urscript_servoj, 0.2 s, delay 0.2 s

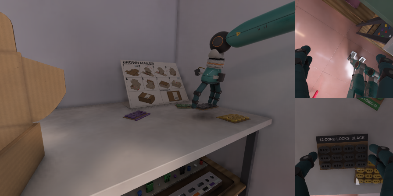R joints 70 103 -52 96 -83 67 -76, 512 -502 840, 21 -1 -98, 3 -100 2, 103, tips 0 -63 146, 12 58 147, -12 58 146. L joints 101 142 -78 137 -73 75 -41, 277 454 913, 7 3 -100, 50 -87 1, 126, tips 0 75 145, 12 -74 147, -12 -74 147. Torso joints 375. Base. Camera 176 -44 954, 86 -47 -18, -48 -88 0
servoj([1.2270, 1.7909, -0.9058, 1.6676, -1.4488, 1.1730, -1.3336]) # right
rq_move(46) # right
set_thumb([0.000, -0.063, 0.146]) # right
set_index([0.012, 0.058, 0.147]) # right
set_middle([-0.012, 0.058, 0.146]) # right
servoj([1.7682, 2.4851, -1.3650, 2.3922, -1.2687, 1.3117, -0.7217]) # left
rq_move(0) # left
set_thumb([0.000, 0.075, 0.145]) # left
set_index([0.012, -0.074, 0.147]) # left
set_middle([-0.012, -0.074, 0.147]) # left
set_torso([0.375])
set_base([0.000, 0.000, 0.0000])

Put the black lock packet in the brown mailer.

servoj([1.2745, 1.7691, -0.8423, 2.0133, -1.5682, 1.2620, -0.9129]) # right
rq_move(77) # right
set_thumb([0.000, -0.051, 0.147]) # right
set_index([0.012, 0.050, 0.148]) # right
set_middle([-0.012, 0.046, 0.147]) # right
set_base([0.000, 0.000, -0.0001])
